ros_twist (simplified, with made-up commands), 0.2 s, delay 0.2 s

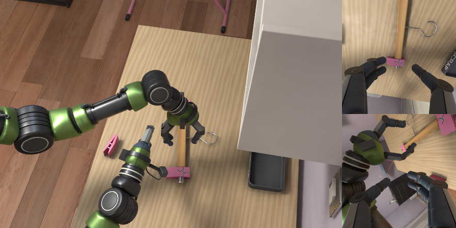R 577 -63 230, 69 55 -46, -52 -7 -85, 36, tips 0 -27 146, 12 26 147, -12 26 147. L 687 -86 128, -7 -8 -99, 73 -68 0, 54, tips 0 36 146, 12 -35 147, -12 -35 146. Base. Camera 206 -619 1308, 36 44 -82, 76 -65 -1

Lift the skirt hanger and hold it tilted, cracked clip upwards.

right_twist: {linear: {x: 0.004, y: 0.003, z: -0.053}, angular: {x: 0.00, y: 0.00, z: 0.00}}
right_gripper: {position: 0.036}
right_thumb: {thumb_x: 0.000, thumb_y: 0.000, thumb_z: 0.000}
right_index: {index_x: 0.000, index_y: 0.000, index_z: 0.000}
right_middle: {middle_x: 0.000, middle_y: 0.000, middle_z: 0.000}
left_twist: {linear: {x: -0.001, y: -0.001, z: -0.055}, angular: {x: 0.00, y: 0.00, z: 0.00}}
left_gripper: {position: 0.055}
left_thumb: {thumb_x: 0.000, thumb_y: 0.000, thumb_z: 0.000}
left_index: {index_x: 0.000, index_y: 0.000, index_z: 0.000}
left_middle: {middle_x: 0.000, middle_y: 0.000, middle_z: 0.000}
cmd_vel: {linear: {x: 0.000, y: 0.000}, angular: {z: 0.00}}
